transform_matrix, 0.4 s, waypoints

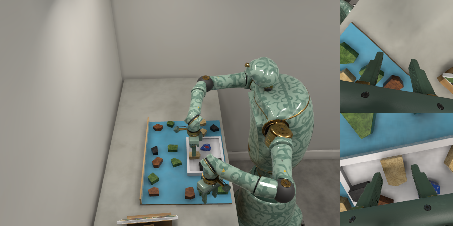R 468 104 70, 0 0 -100, 3 -100 0, 51. L 409 438 105, 0 0 -100, 83 56 0, 46. Base. Camera 518 1443 1379, 4 -78 -62, -100 -2 -4
right matrix: 1.000 0.031 -0.002 0.468 0.031 -1.000 -0.005 0.104 -0.002 0.005 -1.000 0.070; gripper: 0.051
left matrix: -0.561 0.828 -0.001 0.409 0.828 0.561 -0.004 0.438 -0.002 -0.003 -1.000 0.105; gripper: 0.046
base: 0.000 0.000 0.000

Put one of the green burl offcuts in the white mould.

right matrix: 0.999 -0.050 0.001 0.565 -0.050 -0.999 0.003 0.042 0.001 -0.003 -1.000 0.063
left matrix: -0.561 0.828 -0.002 0.409 0.828 0.561 -0.003 0.438 -0.002 -0.003 -1.000 0.105
